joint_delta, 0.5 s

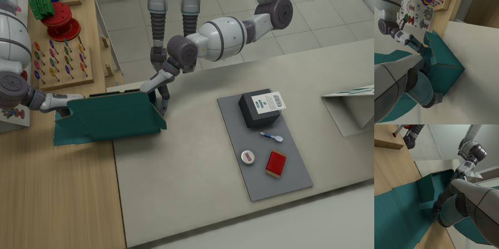R joints 60 47 -56 75 108 -72 -123, 724 -273 874, 40 26 -88, -56 83 -1, 0, tips 23 48 153, 31 65 154, 7 66 154. L joints 41 30 -55 109 20 -50 -26, 653 -28 862, 63 12 -77, -23 97 -3, 28, tips 22 -36 152, 30 -86 155, 6 -83 154. Torso joints 547. Base. Camera 1036 76 1633, -40 2 -92, -4 100 4

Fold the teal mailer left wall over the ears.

R500498499497499501499501t506529488i498482492m500491495 L478496498496421520500479t500495498i500508498m500502499 B500500500
